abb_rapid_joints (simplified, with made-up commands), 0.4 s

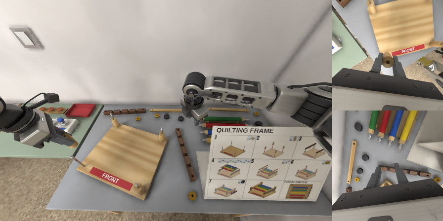R joints 77 29 -87 100 -115 94 131, 462 -122 162, 17 -17 -97, -86 -50 -6, 38. L joints 91 94 -98 127 89 -69 -14, 337 341 203, 18 -19 -96, -72 -69 0, 27. Torso joints 465. Base. Head 0 45. Camera 121 0 560, 71 0 -71, 0 -100 0
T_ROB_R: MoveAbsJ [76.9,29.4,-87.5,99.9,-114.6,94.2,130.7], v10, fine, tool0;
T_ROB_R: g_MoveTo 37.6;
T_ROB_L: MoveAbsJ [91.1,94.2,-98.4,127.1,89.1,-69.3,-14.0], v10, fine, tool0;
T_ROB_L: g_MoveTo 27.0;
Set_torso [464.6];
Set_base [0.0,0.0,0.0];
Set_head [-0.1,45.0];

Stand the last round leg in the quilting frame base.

T_ROB_R: MoveAbsJ [76.9,29.4,-87.5,100.0,-114.7,94.3,130.8], v10, fine, tool0;
T_ROB_L: MoveAbsJ [89.6,100.6,-98.7,128.3,89.5,-68.6,-19.6], v100, fine, tool0;
T_ROB_L: g_MoveTo 0.0;
Set_base [-0.2,0.0,0.0];
